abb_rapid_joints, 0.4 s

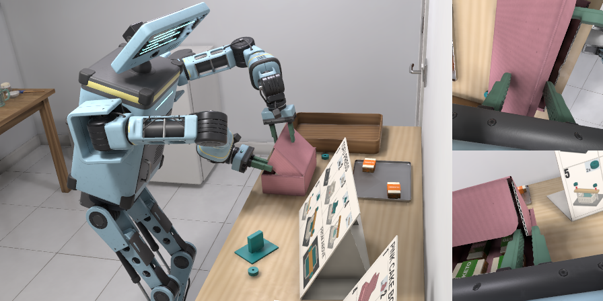R joints 114 0 -127 113 -162 102 134, 497 -5 104, 96 -5 -28, -5 -100 -1, 14. L joints 122 27 -104 95 -87 77 -26, 534 112 153, 14 -1 -99, -99 6 -14, 51. Torso joints 456. Base. Camera 848 -1614 974, -27 86 -43, 96 25 -11
T_ROB_R: MoveAbsJ [113.9,0.3,-127.3,113.4,-162.4,102.3,133.5], vmax, fine, tool0;
T_ROB_R: g_MoveTo 14.2;
T_ROB_L: MoveAbsJ [122.4,27.1,-103.7,94.6,-87.4,77.4,-26.4], vmax, fine, tool0;
T_ROB_L: g_MoveTo 50.9;
Set_torso [456.4];
Set_base [0.0,0.0,0.0];

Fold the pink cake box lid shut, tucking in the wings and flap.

T_ROB_R: MoveAbsJ [123.6,-0.7,-126.8,129.0,-148.4,106.0,142.7], vmax, fine, tool0;
T_ROB_L: MoveAbsJ [122.4,27.9,-104.3,97.0,-90.1,75.7,-24.3], vmax, fine, tool0;
T_ROB_L: g_MoveTo 50.1;
